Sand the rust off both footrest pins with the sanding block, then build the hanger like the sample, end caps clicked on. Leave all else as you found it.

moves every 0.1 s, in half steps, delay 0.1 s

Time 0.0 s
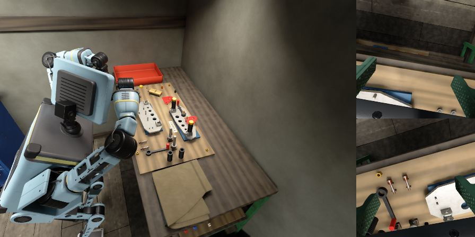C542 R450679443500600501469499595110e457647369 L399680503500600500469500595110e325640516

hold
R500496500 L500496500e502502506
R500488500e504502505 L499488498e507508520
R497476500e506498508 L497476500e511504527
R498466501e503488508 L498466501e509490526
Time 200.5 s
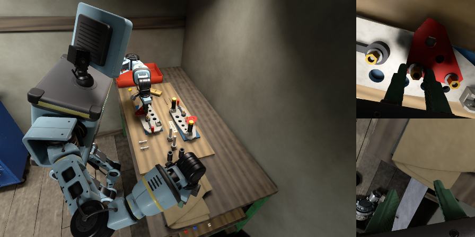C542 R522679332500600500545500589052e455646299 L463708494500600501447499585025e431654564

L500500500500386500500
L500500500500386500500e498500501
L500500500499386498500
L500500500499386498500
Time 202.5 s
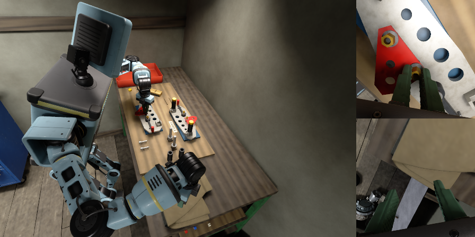C542 R522679332500600500545500589052e455646299 L462708494500600501589500454013e431657564

hold
L502502499500538500500
L502502499500576500500
L502502499500596500500
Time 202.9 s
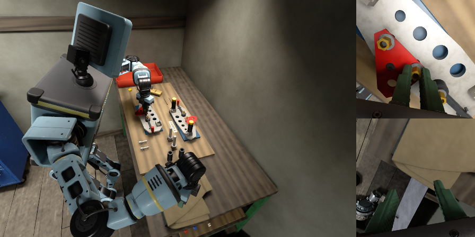C542 R522679332500600500545500589052e455646299 L463708494500600501578501437013e431657564

L500502500500608500500e500492503
L500502500500614500500
L500504500500616500500
L500504500500616500500
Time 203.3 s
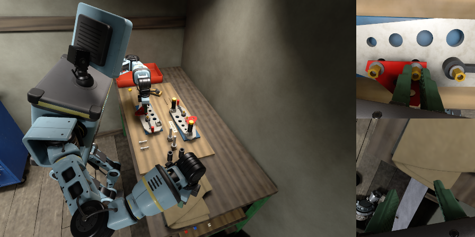C542 R522680332500600500545500589052e455646299 L463708494500600501507501400013e431656564

L500504500500616500500e502496499
L500504500500614500500
L500504500500614500500
L500504500500614500500e500496500
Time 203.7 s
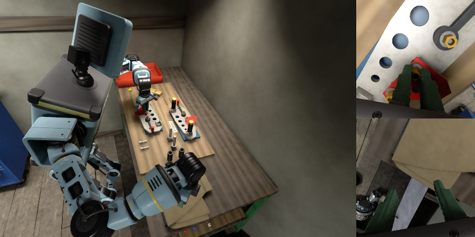C542 R522680332500600500545500589052e455646299 L463708494500600501428501431013e431656564

L500504500500614500500
L500504500500614500500
L501504502500614500500
L501504502500616500500e500494500
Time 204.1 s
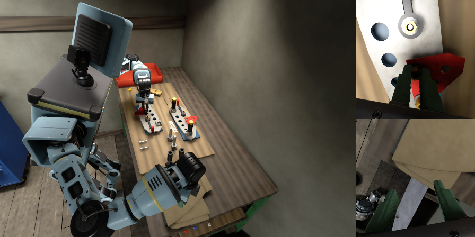C542 R522679332500600500545500589052e455646299 L462708494500600501401500511013e431655564

L501504502500616500500
L503504500500614500500
L503504500500614500500
L503504500500614500500e500494503
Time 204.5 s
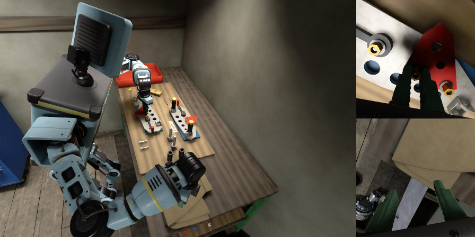C542 R522679332500600500545500589052e455646299 L462708494500600501445499584013e431654564

L503504500499614498500
L503504500499614498500
L502504499500616500500
L502504499500614500500e503494500
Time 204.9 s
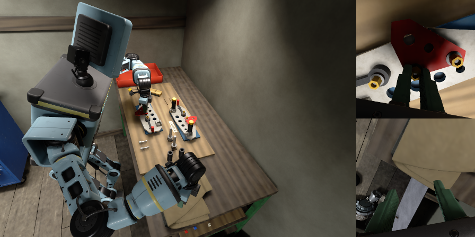C542 R522679332500600500545500589052e455646299 L462708494500600501519499598013e431654565

L502502499500608500500
L502502499500576500500
L502502499499540498512
L502502499499518498500
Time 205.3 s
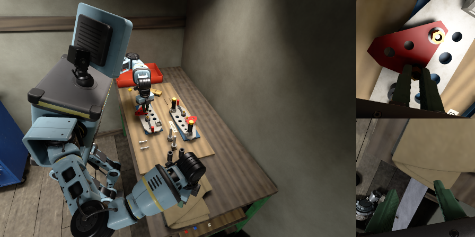C542 R522679332500600500545500589052e455646299 L462708494500600501582499557013e432653565

hold
hold
L500500500500492500500
L500500500500462500500
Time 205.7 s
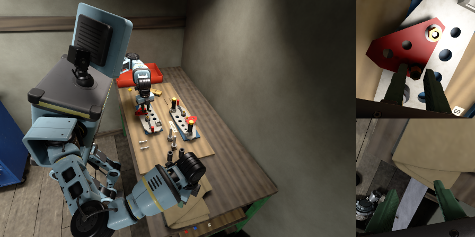C542 R522679332500600500545500589052e455646299 L463709494500600501585499553025e431653565

L500500500500428500500
L500500500500406500500e502498499
L500500500500392500500
L500500500498386501500
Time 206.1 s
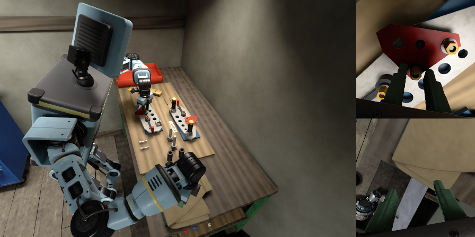C542 R522679332500600500545500589052e455646299 L463709494500600501542499591025e432653565

L500500500498386501500
L500500500500386500500e500500500
L500498500500386500500
L500498500500386500500
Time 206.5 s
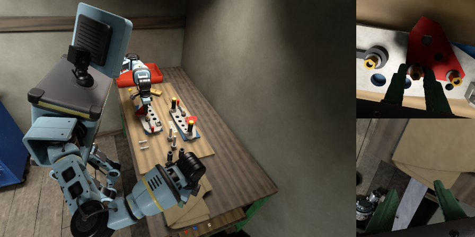C542 R522679332500600500545500589052e455646299 L463709494500600501457499590025e431654565

L500500500500386500500
L500502500500386500500e500500500
L500500500500386500500
L500500500500386500500
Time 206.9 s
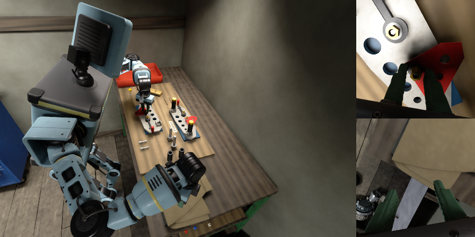C542 R522679332500600500545500589052e455646299 L462709494500600501406500535025e431654564

L500502500500386500500
L500500500500386500500
L500500500500386500500e500498500
L500500500500386500500
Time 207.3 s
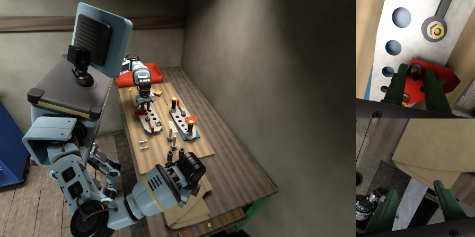C542 R522679332500600500545500589052e455646299 L462709494500600501413500450025e431656564

L500500500500386500500
L500500500500386500500
L500500500500384500500e500500500
L500500500500386500500
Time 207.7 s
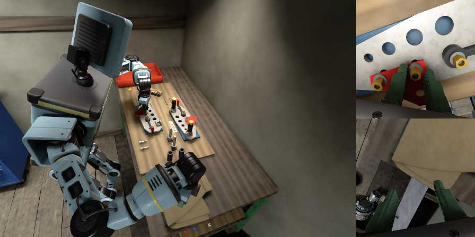C542 R522680332500600500545500589052e455646299 L463708494500600501482501402025e431656564

L500500500500386500500
L500500500500386500500
L500500500500392500500e502500499
L500500500500424500500
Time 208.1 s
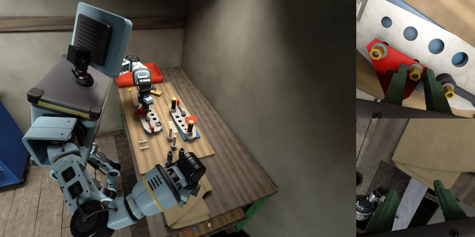C542 R522679332500600500545500589052e455646299 L463708494500600501572500430025e431657564

L500500500500460500475
L500500500500484500500
hold
L502500499500500500500
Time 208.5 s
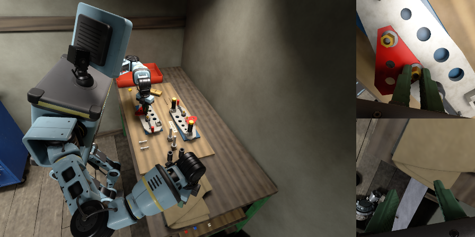C542 R522679332500600500545500589052e455646299 L462708494500600501588500453013e431657564

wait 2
L502500499500536500500
L502500499500576500500
L502502499500598500500
L502502499500610500500e501492502
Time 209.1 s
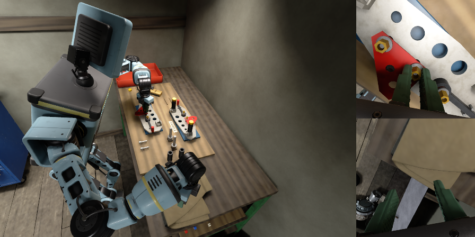C542 R522679332500600500545500589052e455646299 L462709494500600501572501431013e431657564

L502502499500614500500
L500502500500614500500
L500502500500616500500
L500504500500616500500
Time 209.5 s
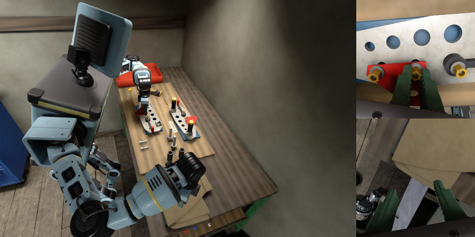C542 R522679332500600500545500589052e455646299 L462709494500600501496501400013e431656564

L500504500500614500500e500492500
L500504500500614500500
L500504500500614500500
L500504500500614500500
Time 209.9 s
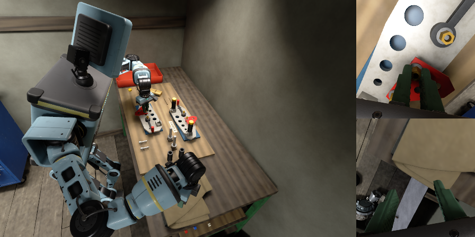C542 R522679332500600500545500589052e455646299 L462709494500600501420501439013e431655564

L500502500500616500500
L500502500500616500500e501492502
L502502499500614500500
L502502499500614500500
